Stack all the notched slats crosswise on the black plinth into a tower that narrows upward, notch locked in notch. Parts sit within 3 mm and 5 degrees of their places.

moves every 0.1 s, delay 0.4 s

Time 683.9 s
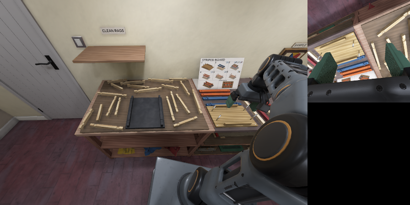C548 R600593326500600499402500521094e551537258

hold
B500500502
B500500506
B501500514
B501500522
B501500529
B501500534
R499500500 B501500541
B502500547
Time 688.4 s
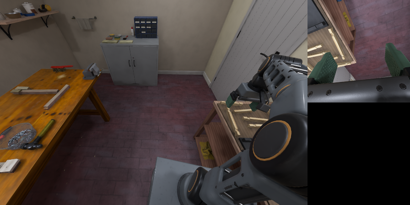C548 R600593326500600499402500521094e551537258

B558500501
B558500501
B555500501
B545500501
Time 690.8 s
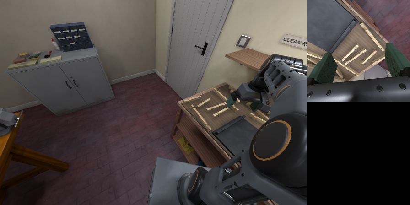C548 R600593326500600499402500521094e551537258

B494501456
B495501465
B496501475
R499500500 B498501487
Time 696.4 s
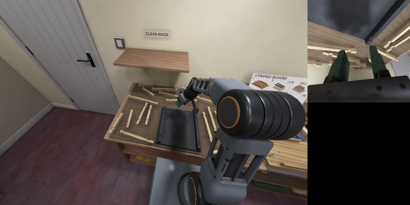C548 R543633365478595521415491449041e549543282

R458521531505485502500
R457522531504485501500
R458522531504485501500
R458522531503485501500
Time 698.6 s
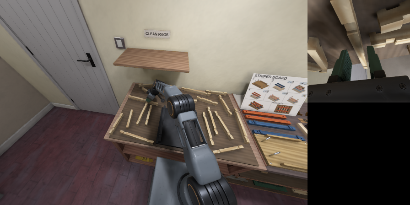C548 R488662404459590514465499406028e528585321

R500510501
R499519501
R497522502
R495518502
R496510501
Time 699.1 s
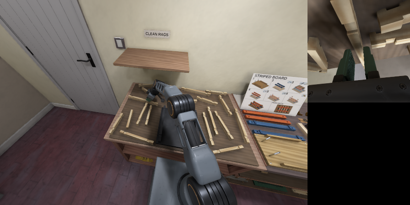C548 R488662404459590514465499406020e528585321

hold
hold
hold
R500500500500500500480
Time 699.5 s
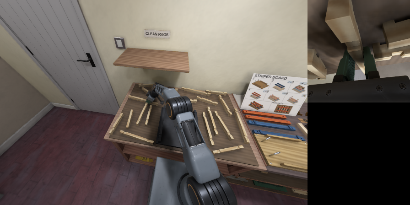C548 R487670405459590514465499406020e527591323

hold
hold
hold
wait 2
R501492500
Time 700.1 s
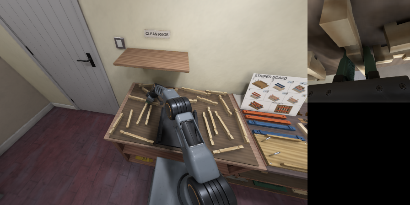C548 R487671405459590514465499406017e527591323

R502479499
R508466497
R517458492501499500500
R530465486500497500500
R542479480500497500500
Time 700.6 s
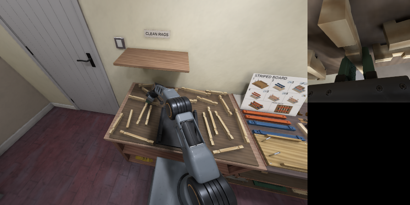C548 R487669405459590514465499406016e527591323

R549493477500497500500
R552498475500497500500
R553499475500496500500
R553500476499496500500
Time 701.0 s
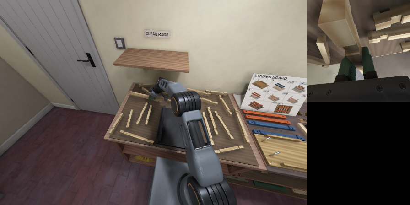C548 R496654401459590514467500405016e531578319

R553500476499497499500
R553500476500497499500
R553500476500497500500
R553500476500497500500
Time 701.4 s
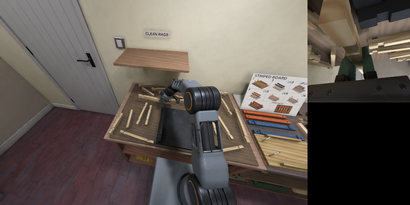C548 R517653390458590512472500404016e542566312

R551500477500497500500
R549500478500497500500
R543501480499497500500
R535503484
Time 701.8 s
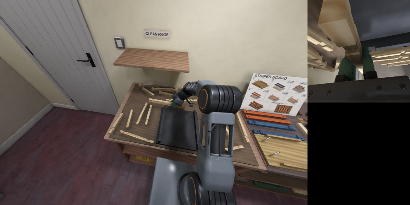C548 R539653380457590510476500403016e551560307

R523503490500499499500
R511501496
hold
R500500500
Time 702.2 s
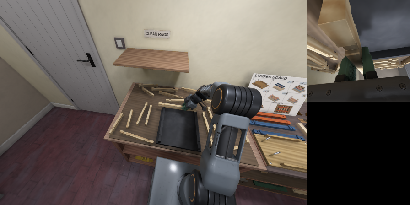C548 R558653371457590508480499402016e560558303

hold
R500504500
R501510500
R501514500500499501500
R501515500
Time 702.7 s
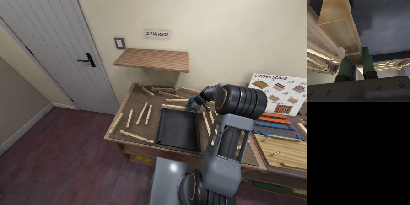C548 R562654369458590508481500402016e563557302

R501512501500500500500
R500510500
R500506500
R500503500
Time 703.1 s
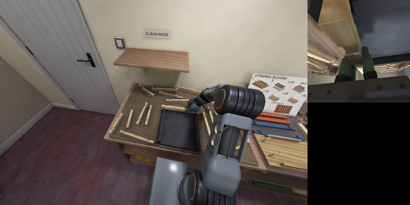C548 R562657369457590508481499402016e564559303

hold
hold
R500501500500500500526
hold
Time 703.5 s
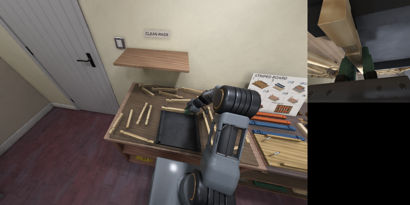C548 R562662369457590508481500402016e564561305

hold
hold
hold
hold
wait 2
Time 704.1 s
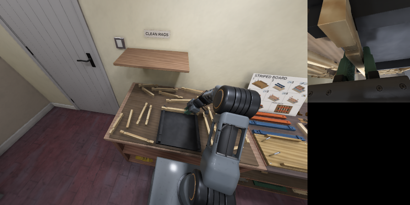C548 R562662369457590508481499402024e564561305

R502493500498503499500
R505480499496507499500
R511469497494511498500
R519467494493514497500
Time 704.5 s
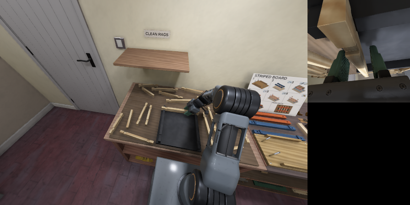C548 R562662369457590508481499402042e564561305

R529474492492516496500
R538486489492517496500
R543496487492517496500
R544500486493517496500
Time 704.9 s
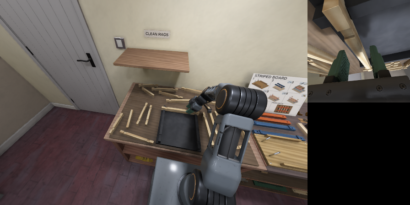C548 R566653369460591507470494405042e564558302

R543502486493517496500
R543502487493517496500
R544502486494517496500
R544501486494518495500
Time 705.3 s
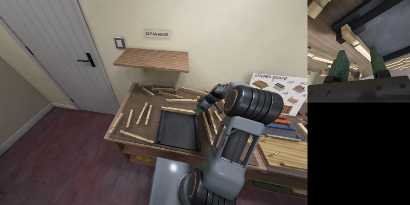C548 R581648364467594505447486416042e567555297

R543501485494518495500
R543501485495517496500
R543501484495517496500
R543500483495518495500
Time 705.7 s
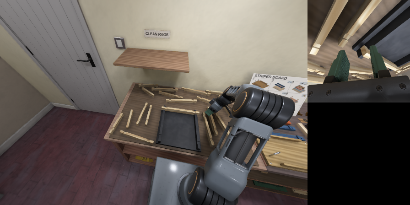C548 R600648358474596504427483434042e574556295

R542500483496518495500
R542499483496518495500
R542500482496518495500
R542500482497518495500
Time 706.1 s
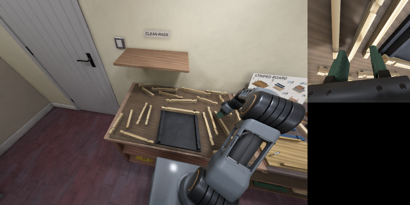C548 R618649352480598502412483456042e580559294

R542499482497518495500
R542500482497518495500
R540505483498518495500
R535516484498518495500
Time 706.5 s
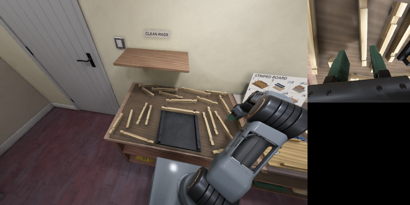C548 R635649344488599501402488482042e587561291

R526525489498516495500
R515531494499513496500
R506525498500508497500
R501513499
